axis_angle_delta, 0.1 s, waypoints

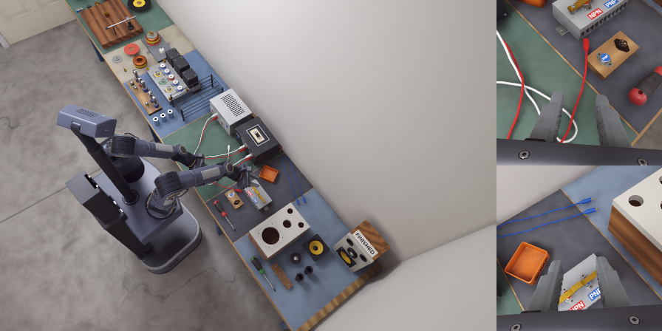R 473 -427 245, 54 -45 -71, -64 -76 -1, 34. L 359 -193 136, 39 -58 -72, -81 -58 3, 32. Base. Camera -70 -846 1779, 34 30 -89, 72 -69 4

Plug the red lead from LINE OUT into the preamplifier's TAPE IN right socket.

right position: -1.0 -3.7 0.8; rotation: 0.03 0.02 -1.00 2.5
left position: 1.2 -3.4 -4.0; rotation: 0.04 -0.23 -0.97 0.7
base: 0.0 0.1 0.0
